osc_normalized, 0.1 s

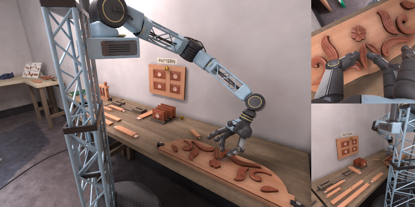R 583 -218 56, -46 -3 -89, -14 99 4, 18, tips 0 -21 176, 30 111 168, 0 20 178, -30 111 168. Camera 85 -830 584, 20 92 -35, 98 -22 -2

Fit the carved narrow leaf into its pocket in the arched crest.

[-0.003, -0.003, -0.002, 0.004, 0.004, 0.001, 0.96, 0.000, 0.000, 0.000, 0.000, 0.000, 0.000, 0.000, 0.000, 0.000, 0.000, 0.000, 0.000]
